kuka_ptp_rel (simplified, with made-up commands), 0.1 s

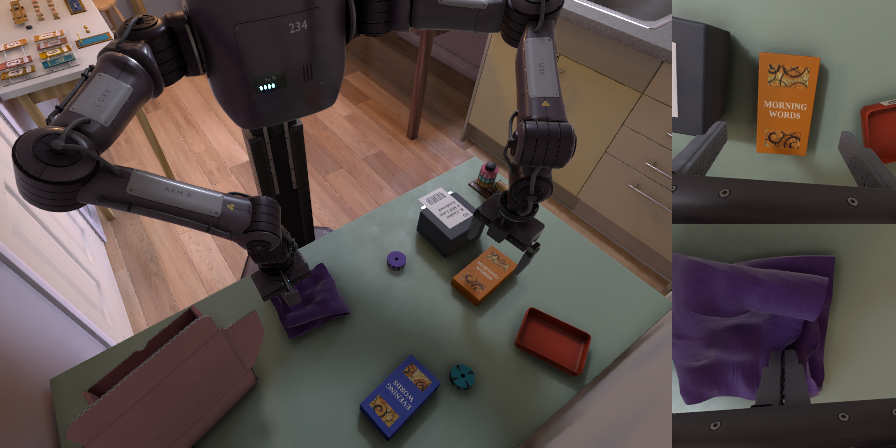R joints 90 35 -122 108 -56 -7 -28, 396 -127 20, -1 7 -100, 14 -99 -7, 2. L joints 97 49 -112 86 -73 5 52, 524 303 111, 0 0 -100, 96 27 0, 107. Torso joints 760. Base. Camera 847 -184 805, -59 23 -77, 40 92 -3

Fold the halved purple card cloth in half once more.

R: PTP_REL {A1 0.01, A2 2.19, A3 0.08, A4 0.61, A5 1.56, A6 0.85, A7 -1.88}
R: GRIP(5.0)
